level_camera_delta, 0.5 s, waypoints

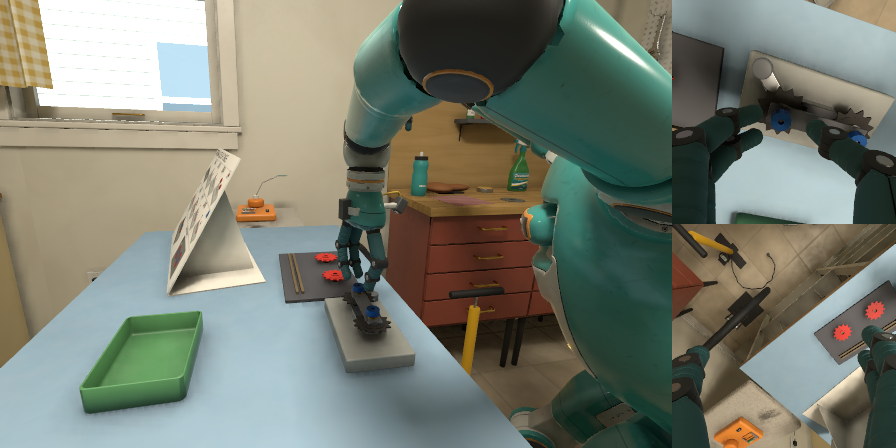R 167 -24 905, 0 100 0, -42 0 -91, 126, tips 0 -75 146, 12 74 147, -12 74 147. L 47 230 528, 0 100 0, 44 0 -90, 37, tips 0 28 145, 12 -26 147, -12 -26 147. Base. Camera 318, 1 26 97, 100 -3 0

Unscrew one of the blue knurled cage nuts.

R500500499 L500513501500511500469t500477492i500518495m500518495 B500500500
